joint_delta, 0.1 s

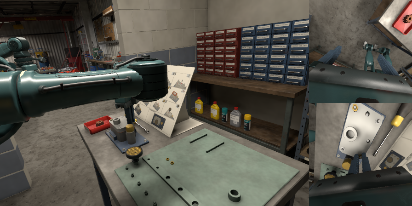R joints 86 34 -89 94 -94 88 135, 485 -137 79, 0 0 -100, 97 25 0, 10. L joints 100 77 -79 125 104 -106 50, 337 319 214, 0 0 -100, 0 -100 0, 110. Torso joints 407. Base. Camera 11 -631 376, 75 57 -33, 58 -81 -10

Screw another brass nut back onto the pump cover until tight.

R499500500500499499507490 B500500500
